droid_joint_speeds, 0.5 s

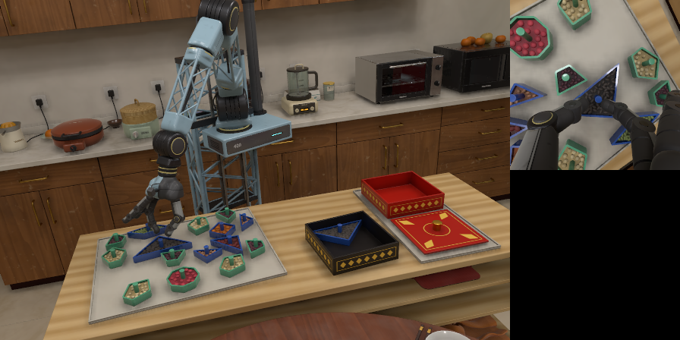R joints 26 35 -28 116 28 17 70, 465 -524 92, 9 -30 -95, -81 -57 10, 21, tips 0 -23 176, 30 122 160, 0 21 178, -30 124 157. Torso joints 483. Base. Camera 1674 -870 782, -79 47 -39, 54 84 -9

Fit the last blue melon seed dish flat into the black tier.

[0.06, 0.03, 0.04, -0.02, 0.02, -0.01, -0.04, 0.86, 0.000, 0.000, 0.000, 0.000, 0.000, 0.000, 0.000, 0.000, 0.000, 0.000, 0.000, 0.000, 0.000, 0.000, 0.000, 0.000]
